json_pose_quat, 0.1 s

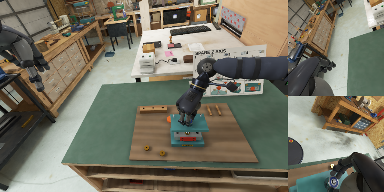R 456 -180 179, 0 -1 -100, -24 97 -1, 23, tips 15 25 124, 24 63 126, 6 64 125, -11 42 56, -22 42 51. L 584 222 497, 0 0 -100, -100 0 0, 96, tips 15 12 123, 21 -106 124, 4 -106 125, -13 -107 122, -28 -104 102. Base. Camera 188 97 646, 72 -26 -64, -44 -89 -13
{"right": {"position": [0.456, -0.180, 0.179], "rotation": [0.002, 0.122, -0.993, 0.003], "gripper": 0.023, "thumb": [0.015, 0.025, 0.124], "index": [0.024, 0.063, 0.126], "middle": [0.006, 0.064, 0.125], "ring": [-0.011, 0.042, 0.056], "little": [-0.022, 0.042, 0.051]}, "left": {"position": [0.584, 0.222, 0.497], "rotation": [0.000, 0.707, -0.707, 0.000], "gripper": 0.096, "thumb": [0.015, 0.012, 0.123], "index": [0.021, -0.106, 0.124], "middle": [0.004, -0.106, 0.125], "ring": [-0.013, -0.107, 0.122], "little": [-0.028, -0.104, 0.102]}, "base": [0.000, 0.000, 0.000]}

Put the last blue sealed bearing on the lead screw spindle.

{"right": {"position": [0.455, -0.181, 0.174], "rotation": [0.002, 0.121, -0.993, 0.003], "gripper": 0.009, "thumb": [0.016, 0.036, 0.122], "index": [0.023, 0.057, 0.125], "middle": [0.006, 0.062, 0.124], "ring": [-0.011, 0.043, 0.056], "little": [-0.021, 0.041, 0.052]}, "left": {"position": [0.584, 0.221, 0.497]}}
